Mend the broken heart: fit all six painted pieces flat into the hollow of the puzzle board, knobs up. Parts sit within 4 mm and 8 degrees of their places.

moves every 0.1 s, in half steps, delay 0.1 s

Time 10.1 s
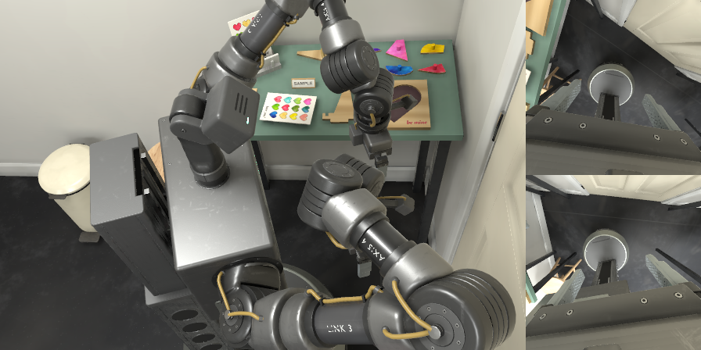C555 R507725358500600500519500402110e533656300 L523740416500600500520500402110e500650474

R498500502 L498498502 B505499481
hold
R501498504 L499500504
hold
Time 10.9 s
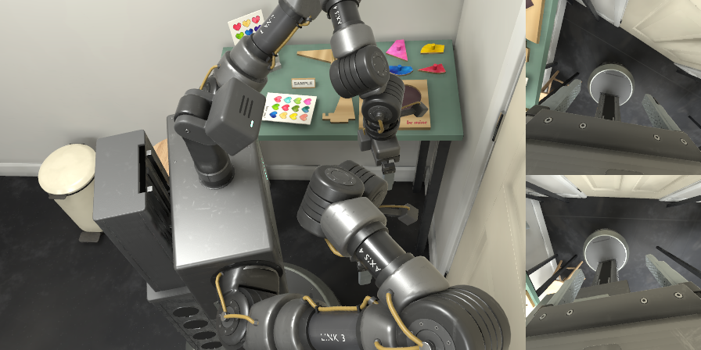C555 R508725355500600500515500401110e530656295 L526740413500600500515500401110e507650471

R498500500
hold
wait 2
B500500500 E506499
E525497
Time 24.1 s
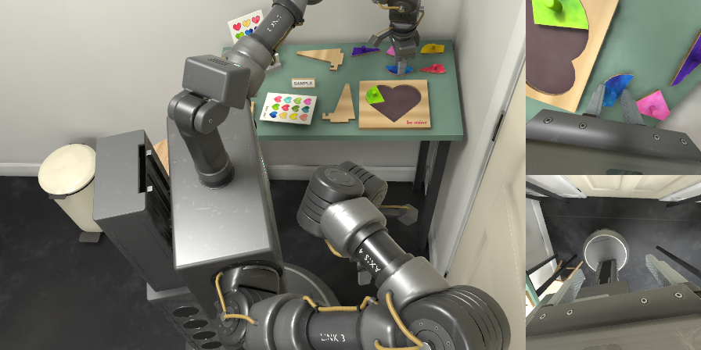C555 R508725355500600500515500401110e530656295 L556784529500600500488500599030e497694524

hold
hold
hold
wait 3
L499490498
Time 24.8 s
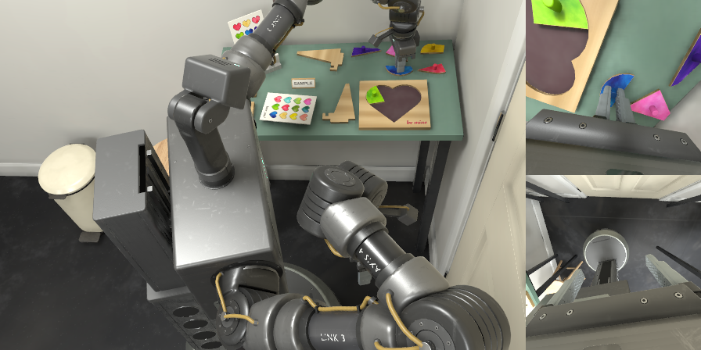C555 R508725355500600500515500401110e530656295 L556784529500600500488500599011e498694524

L499480498500498500500
L500468496500488500500
L500462493500474500500
L501464487500452500500
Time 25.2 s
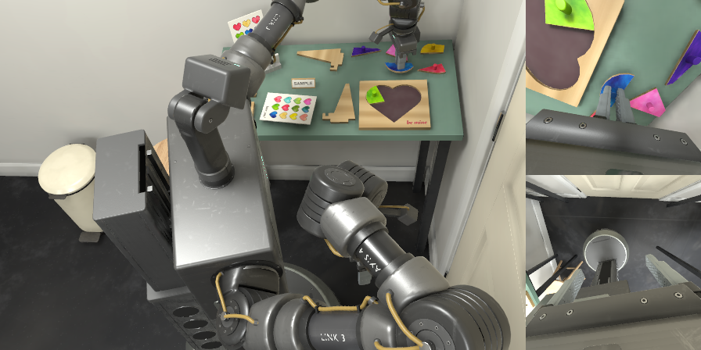C555 R508725355500600500515500401110e530656295 L556779528500600500482500598011e497693524

L503474482500432500500
L502486477500414500500
L503496475500406500500e503502498
L502500473498402501500e504496495
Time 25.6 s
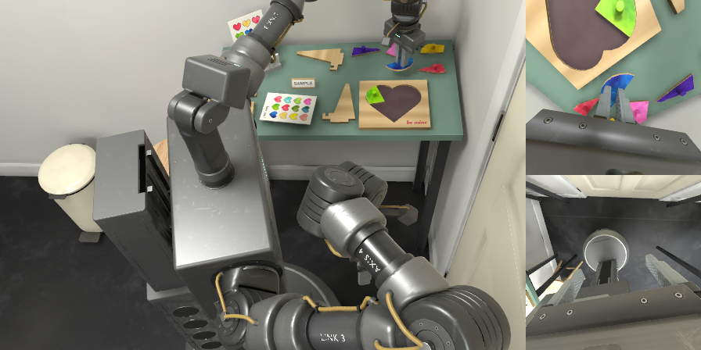C555 R508725355500600500515500401110e530656295 L556774524500600500435500576011e496692524

L502500473498402501500e504496495
L502500473500400500500e504494495
L502500473500400500500e505500497
L502500473500400500500e504496495
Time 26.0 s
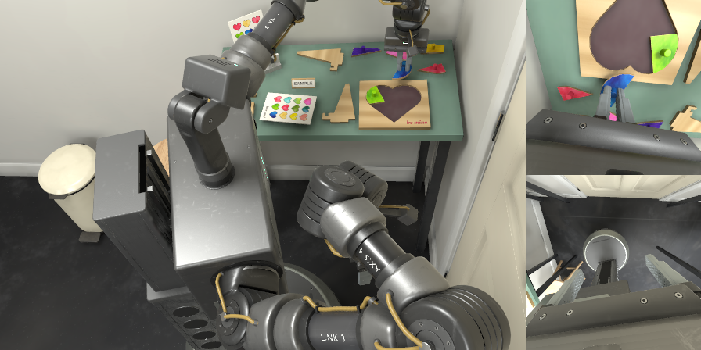C555 R508725355500600500515500401110e530656295 L557775519500600500401500514011e497691523

L500500474500400500500e506496494
L503498475500400500500e506496494
L502498473498400501500e506496494
L502500473498402501500e506498494
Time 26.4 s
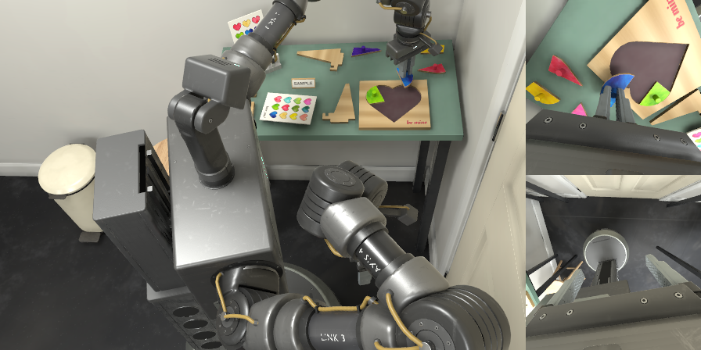C555 R508725355500600500515500401110e530656295 L557774513500600500417500445011e498690522

L503500475500402500500e506498494
L502502477500410500500e506496494
L501504478500418500500e505502497
L501506483500440500500e503504498
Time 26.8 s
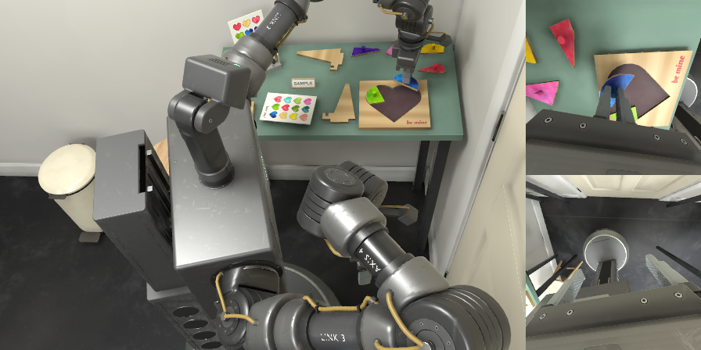C555 R508725355500600500515500401110e530656295 L558775508500600500469500405011e500690520

L501506490500460500500
L500504496500480500500
hold
hold
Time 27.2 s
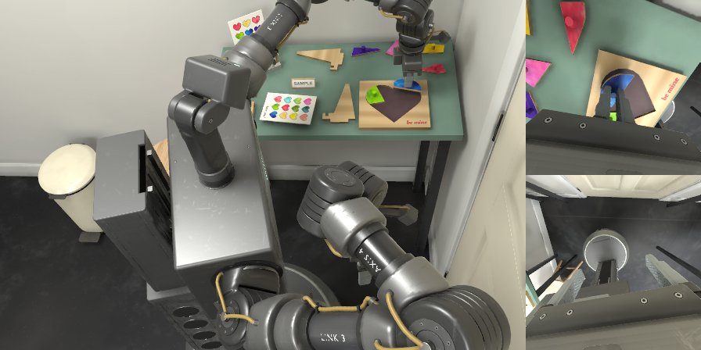C555 R508725355500600500515500401110e530656295 L558776506500600500495500400011e501691520

hold
L500504500
L500512500
L500516500
L500518500500498500500
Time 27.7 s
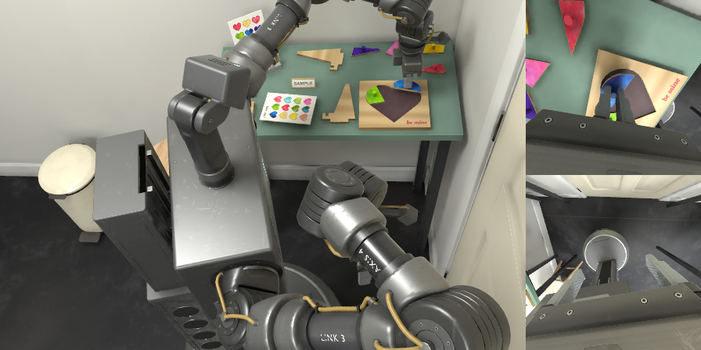C555 R508725355500600500515500401110e530656295 L558777506500600500494500400011e501691520

L500516500
L500514500
L501510502
L501508502
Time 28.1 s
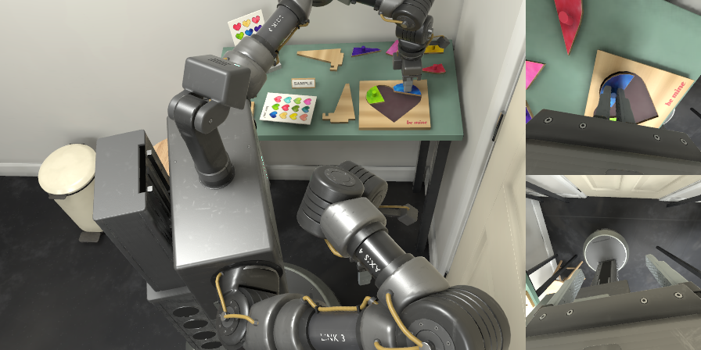C555 R508725355500600500515500401110e530656295 L558781506500600500495500400011e501693520

L502506503
L502504503
hold
L500502500500500500510
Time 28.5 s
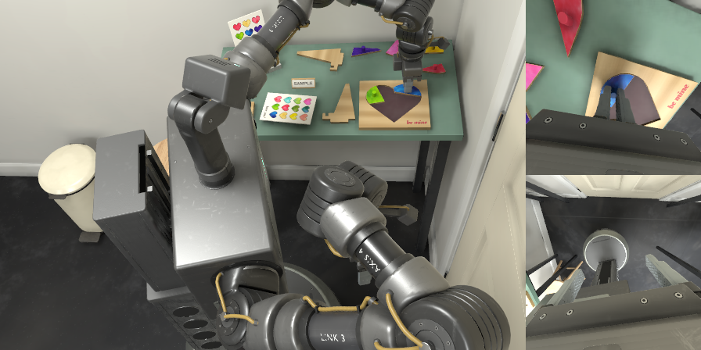C555 R508725355500600500515500401110e530656295 L558782507500600500495500400011e502694520

L500502500500500500508
hold
hold
L500498500
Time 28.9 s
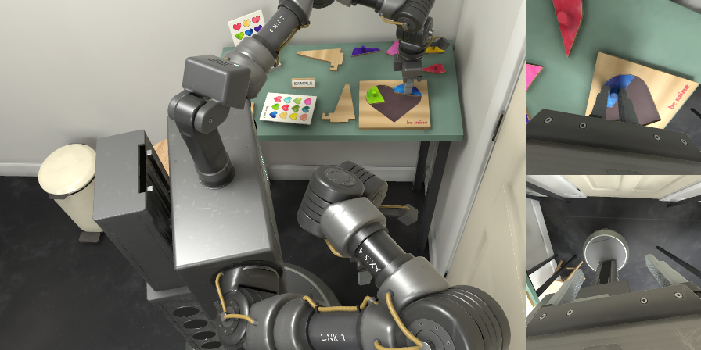C555 R508725355500600500515500401110e530656295 L558782507500600500495500400019e502694520

hold
hold
hold
L500492500
L501482502500502500500
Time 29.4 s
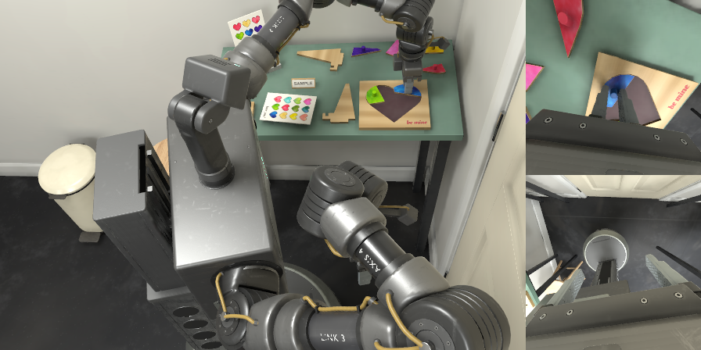C555 R508725355500600500515500401110e530656295 L558782507500600500495500400019e502694520

L509470506499508498500
L518462514500516496511
L533466529499530491500
L544476541498542489500
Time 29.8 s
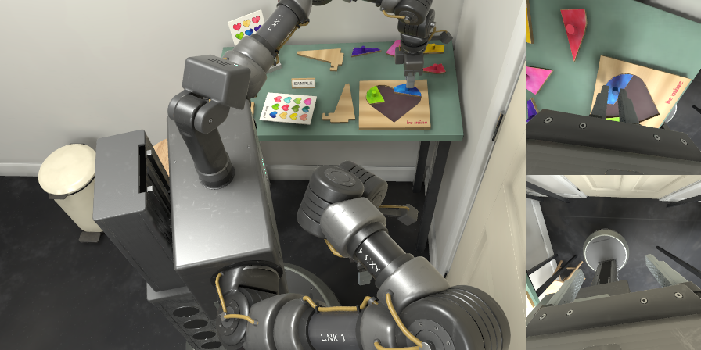C555 R508725355500600500515500401110e530656295 L560776508501600500489500401019e501692520

L557488549497550488500
L564494552496556486500
L561500552494554487500
L553502547494548490500
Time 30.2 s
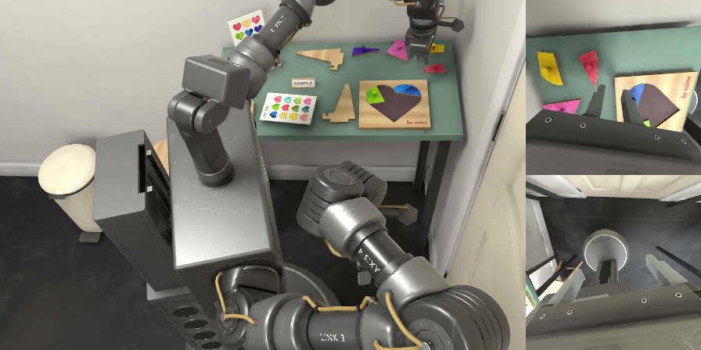C555 R508725355500600500515500401110e530656295 L571773518509599495456499410030e504691517

L540502534496538493500
L527500521498524494500e531522474
L514498510500512496500
hold
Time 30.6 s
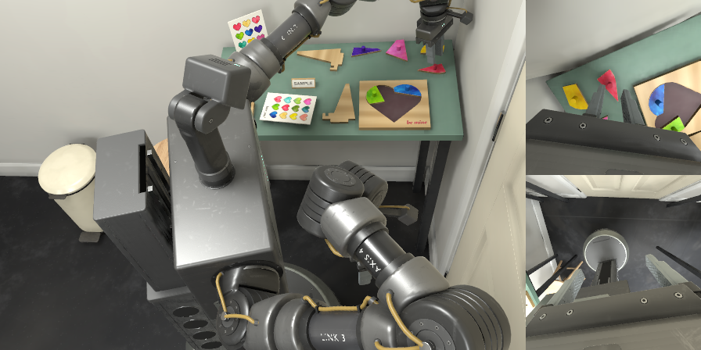C555 R508725355500600500515500401110e530656295 L580773525512599488433500426030e513695509

hold
hold
L500506500
L500512500
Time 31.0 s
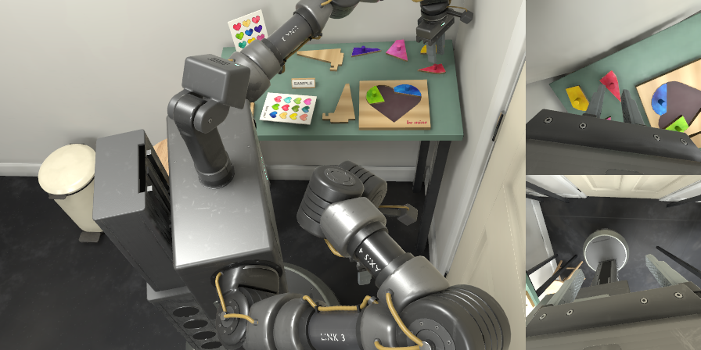C555 R508725355500600500515500401110e530656295 L580773526513598488432500427030e513696509

L501522502
L501530502
L500534500e504528502
L500532500
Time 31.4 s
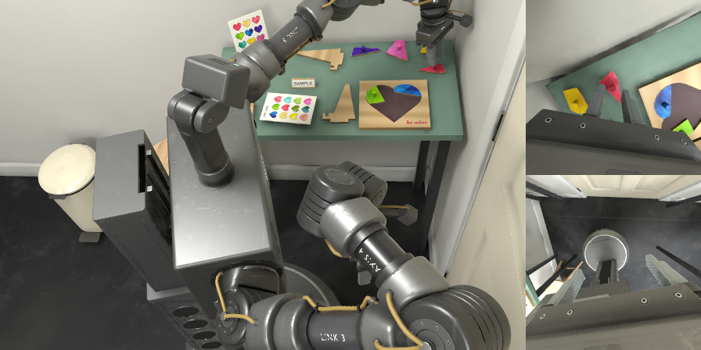C555 R508725355500600500515500401110e530656295 L581777526513598488432500427030e514699509

L500526500
L500516500
L500508500
hold
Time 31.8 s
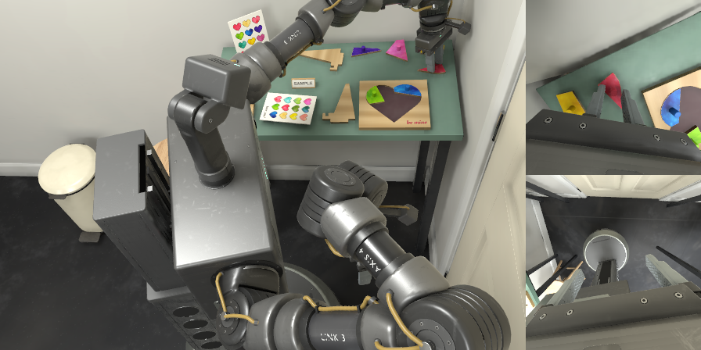C555 R508725355500600500515500401110e530656295 L581783526513598488432500427030e514703510

hold
L500498500500500500470
hold
hold
hold
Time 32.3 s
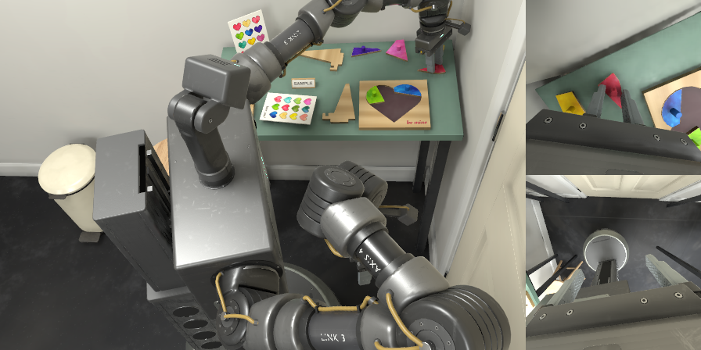C555 R508725355500600500515500401110e530656295 L581783526513598488432500427022e514703510

hold
hold
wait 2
L499492498
L498482497
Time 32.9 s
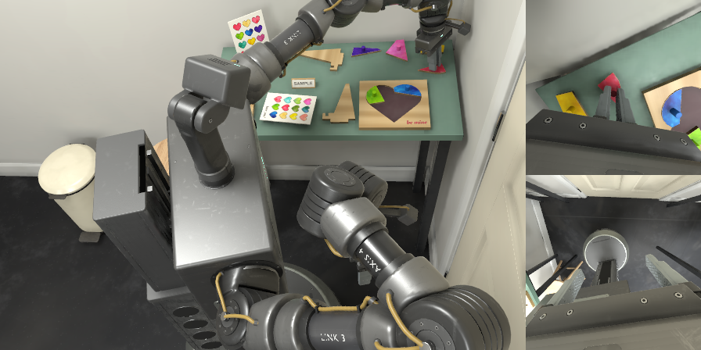C555 R508725355500600500515500401110e530656295 L581783526513598488432500427011e514703510

L493468488500490500500
L481462474500476500500
L466466453500456500500
L452474435498438501500
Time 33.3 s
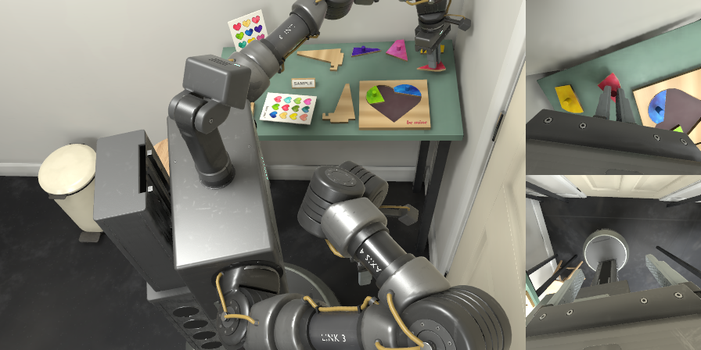C555 R508725355500600500515500401110e530656295 L578777522514598490441500419011e510699513

L443484420498422501500
L440494412498416501500e459500533
L443502413500418500500e476486515
L448504421498428501500e495470496
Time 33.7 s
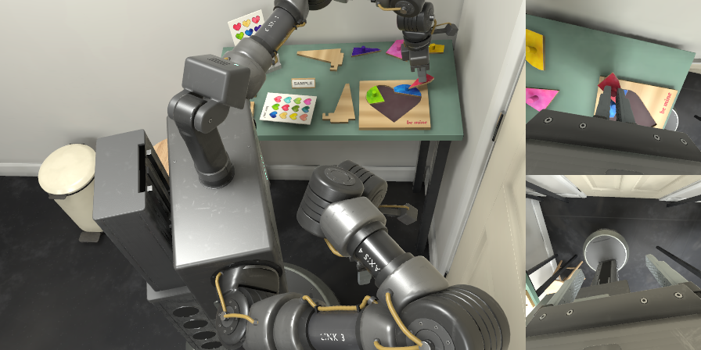C555 R508725355500600500515500401110e530656295 L567774506518598499493500400011e498698524

L458506441498444501500e503466489
L471508462498464501500e506472487
L487506482498482501500e503486493
Le502494496
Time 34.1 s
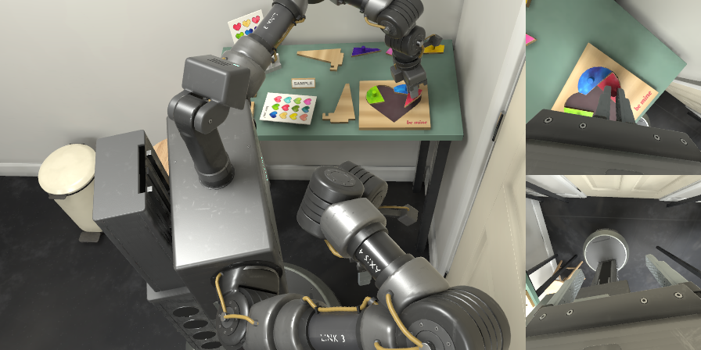C555 R508725355500600500515500401110e530656295 L559775495518598505528500404011e498692523

hold
L500500500
hold
L499506498
L499512498
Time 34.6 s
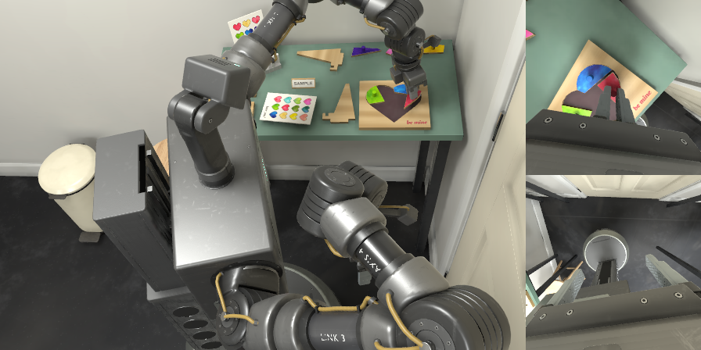C555 R508725355500600500515500401110e530656295 L559775495517598505529500404011e498692522

L500516500
L500518500
L499516498
L499514498
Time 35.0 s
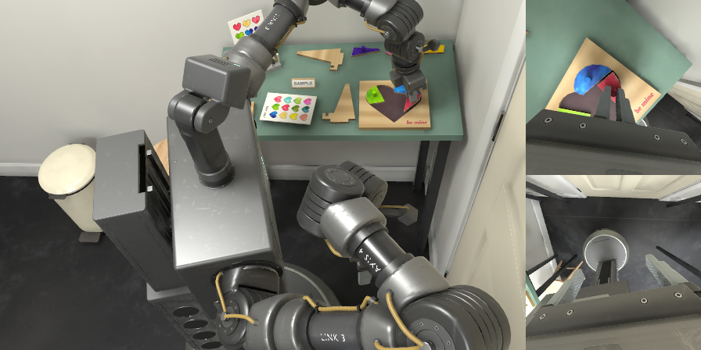C555 R508725355500600500515500401110e530656295 L559779494517598505529500404011e499693523

L500512500
L503510501
L503506501
L503502501
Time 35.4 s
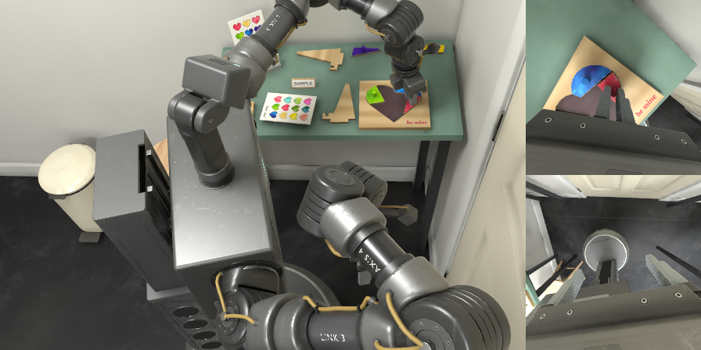C555 R508725355500600500515500401110e530656295 L559781494517598505529500404011e499695523

L503500501
L502500499500500500510
L500500500500500500508
L500500500
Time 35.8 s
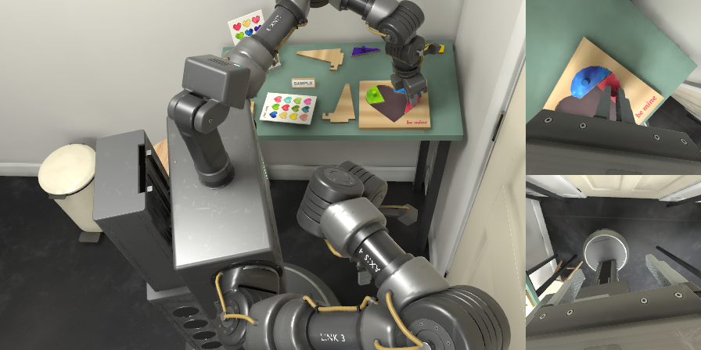C555 R508725355500600500515500401110e530656295 L560781494517598505529500404011e500695522

hold
hold
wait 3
L500492500
L498482501500498500500
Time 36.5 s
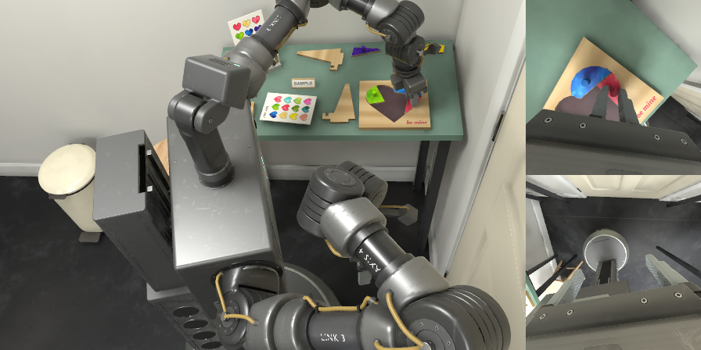C555 R508725355500600500515500401110e530656295 L560781495517598505529500404019e499695522

L493470511500494500500
L485466528501490497511
L475468554502482496500
L465478576503474493500
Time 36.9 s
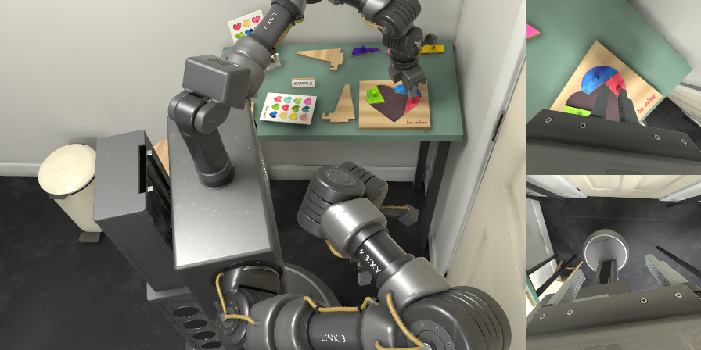C555 R508725355500600500515500401110e530656295 L558775498518598506534500406019e496693524

L457488593503468493500e432502543
L451496602505466492500e427506541
L450500605505464492500
L448500606505462492500
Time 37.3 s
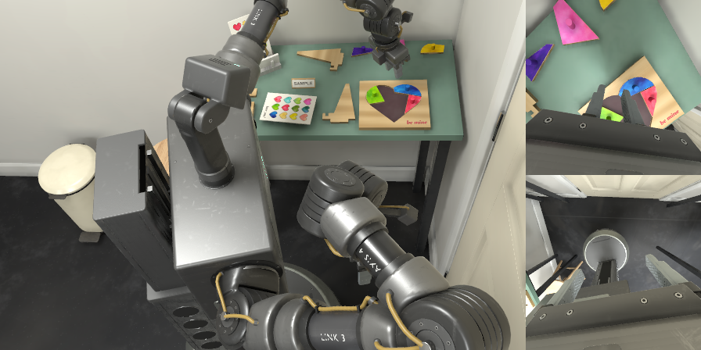C555 R508725355500600500515500401110e530656295 L548773518521597513555500416030e483693533

L450500605506464494500
L450500605508464495500
L455500597508466495500
L460500587507470496500e455510514
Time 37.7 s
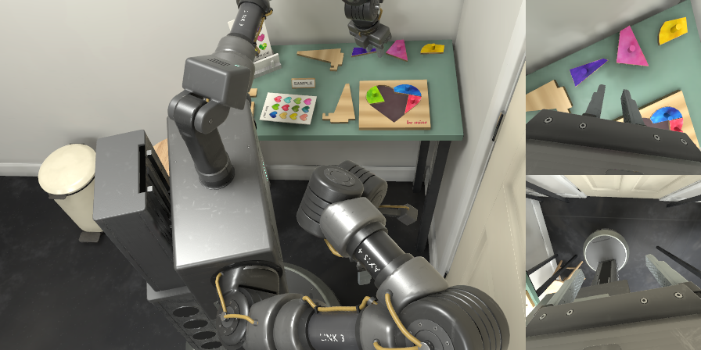C555 R508725355500600500515500401110e530657295 L538773540520595523575500434030e468698539

L469500564505478497500
L481498541503486498500
L490498518
hold
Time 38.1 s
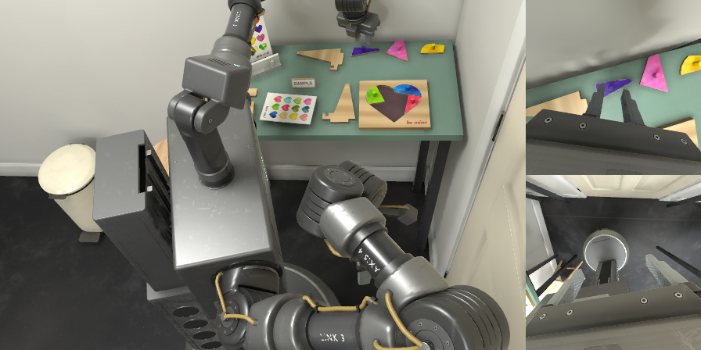C555 R508725355500600500515500401110e530656295 L532773552519594528584499445030e461701542

hold
hold
hold
L500506500500498500500
L500512500
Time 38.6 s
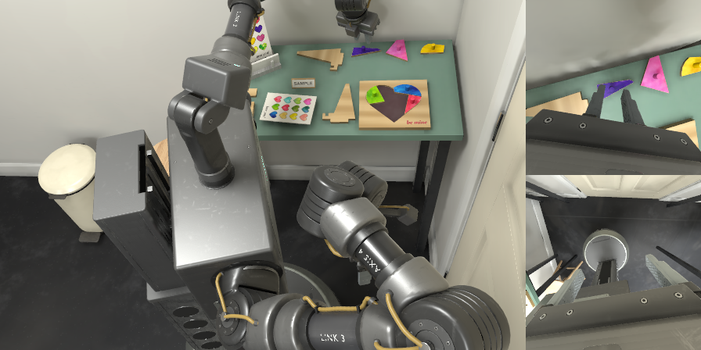C555 R508725355500600500515500401110e530656295 L532773553519594528584500445030e461701542

L500522500
L500528500
L497532499
L499532498
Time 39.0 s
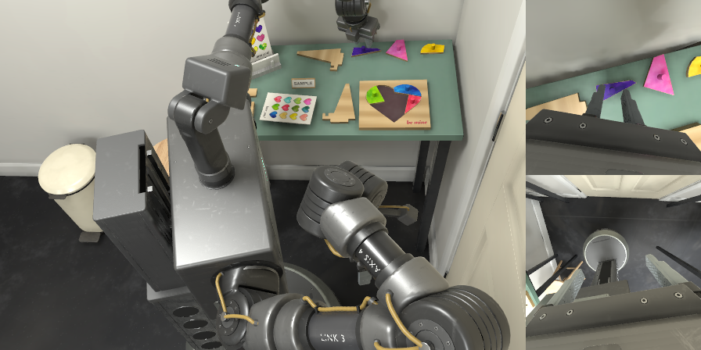C555 R508725355500600500515500401110e530656295 L532778553519594528584500446030e461702542

L500524500
L500516500
hold
hold
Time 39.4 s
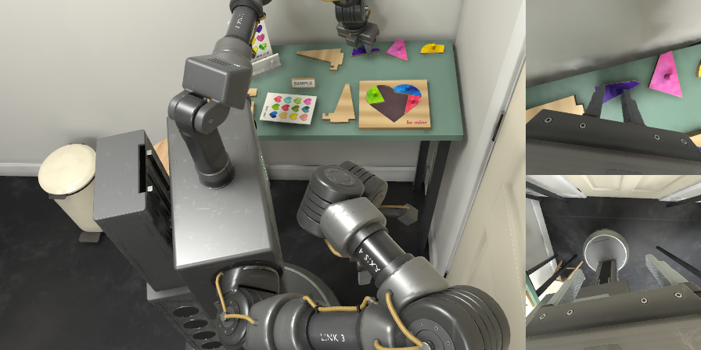C555 R508725355500600500515500401110e530656295 L532783553519594528584500446030e462704542

L500500500
L500500500500500500470
hold
hold
hold
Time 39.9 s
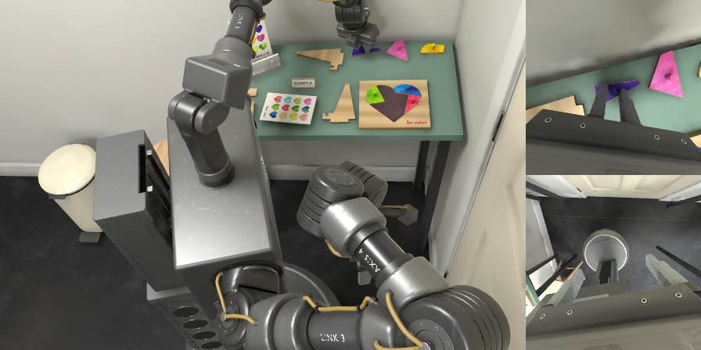C555 R508725355500600500515500401110e530656295 L532783553519594528584500446014e461704542

hold
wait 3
L500490500
L501480497500502500500
L505468485502512499500
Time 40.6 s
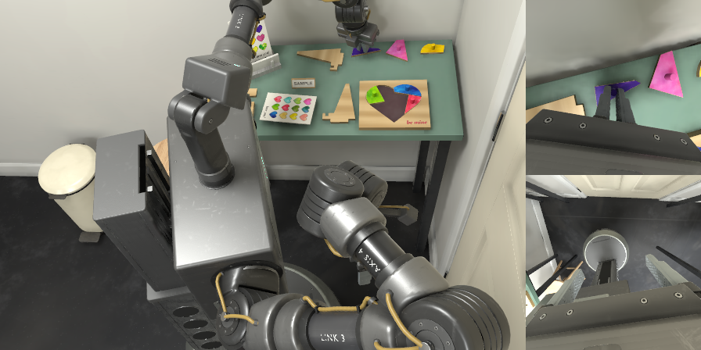C555 R508725355500600500515500401110e530656295 L532782553519594528584500446011e461704542

L510462470502524499500
L517464449500542500500
L525474427501560502500e499486498
L532486409500576500500e505488497
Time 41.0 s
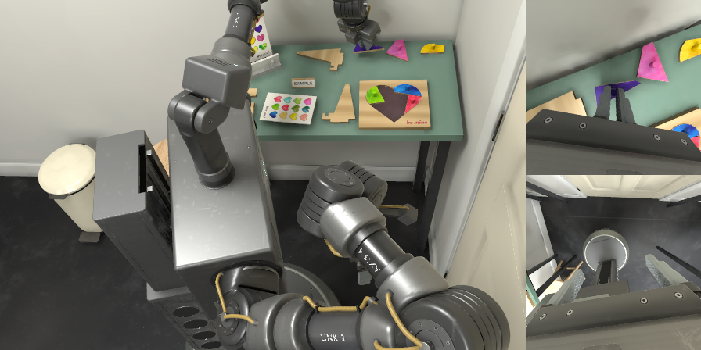C555 R508725355500600500515500401110e530656295 L534775547524594525573500432011e460702542

L536496399498584501500e508492497
L535500398498586501500e518498495
L536500395498586501500e526492493
L537500394499586498500e537490488
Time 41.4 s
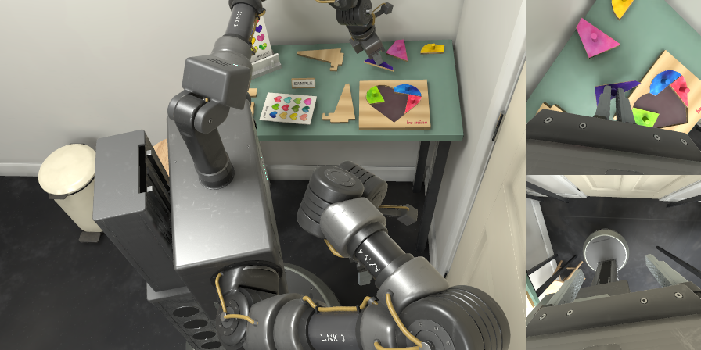C555 R508725355500600500515500401110e530656295 L541774527533594509524501403011e462700541

L536502395500586500500e545488486
L532502404498580501500e552488481
L531504417498572501500e553488479
L523506438499554498500
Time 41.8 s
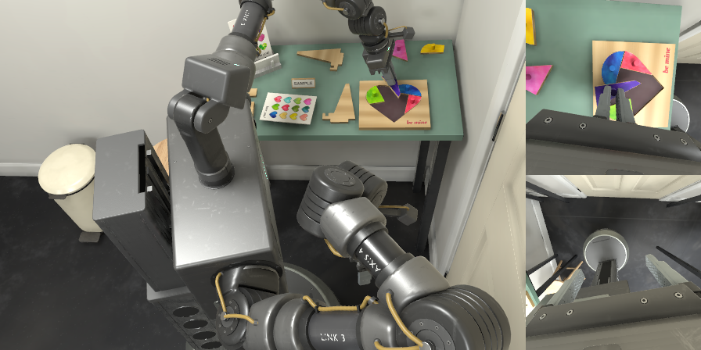C555 R508725355500600500515500401110e530656295 L548774505532594488463500407011e472698538

L515506460499534498500
L506502480500516500500
hold
hold
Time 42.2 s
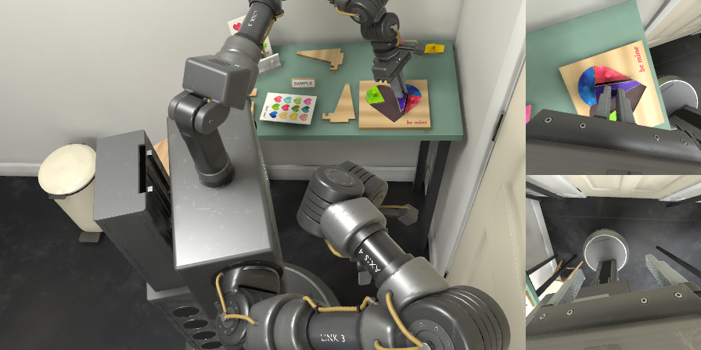C555 R508725355500600500515500401110e530656295 L552775495527594479439500421011e479697535

hold
L500506500
L498512501
L498518501
L500518500498500501500
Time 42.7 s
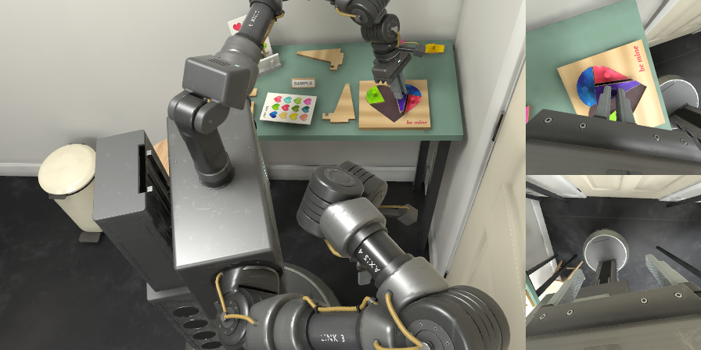C555 R508725355500600500515500401110e530656295 L552776495527594479439500421011e479697535

L500516500
L500514500
L501510502
L503508501
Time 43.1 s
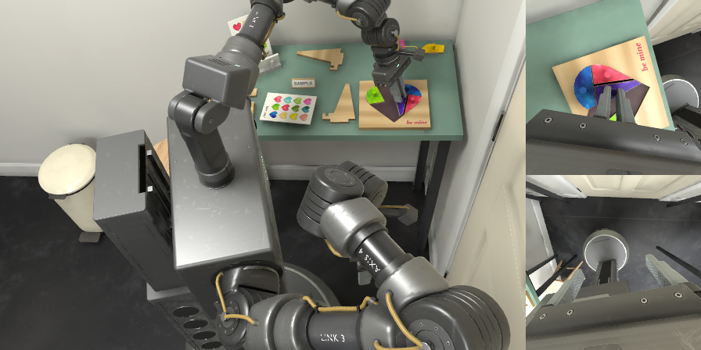C555 R508725355500600500515500401110e530656295 L552780495526594479438499421011e479699535

L504506500
L504504500
hold
L502500499500500500510
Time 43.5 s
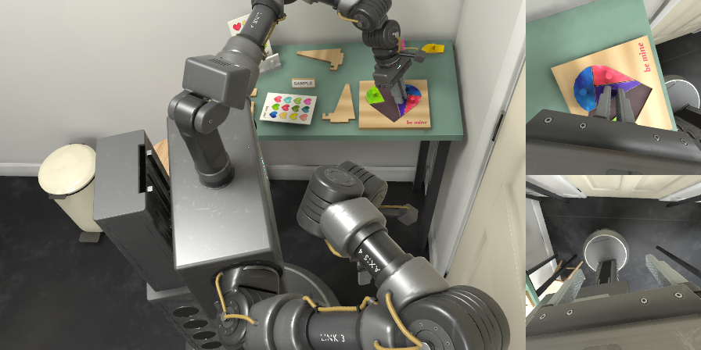C555 R508725355500600500515500401110e530656295 L553781496526594479439499421011e480700535

L500500500500500500508
hold
hold
hold
